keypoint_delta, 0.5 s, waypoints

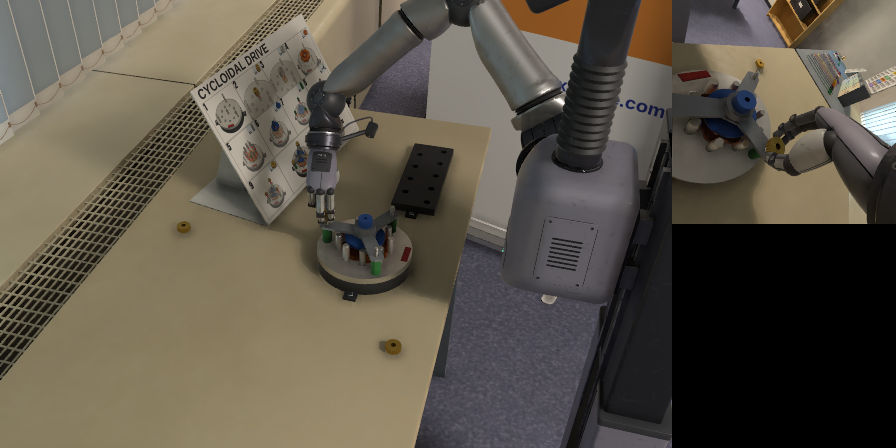R -18 801 1070, 0 100 0, -12 0 -99, 20, tips 12 22 104, 20 54 105, 5 55 105, -8 36 47. Base. Camera 903, 0 61 79, 100 0 0

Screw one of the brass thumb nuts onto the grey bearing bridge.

R501509500507500481489499520t503533486i497484494m499484493r500500499 B500500500
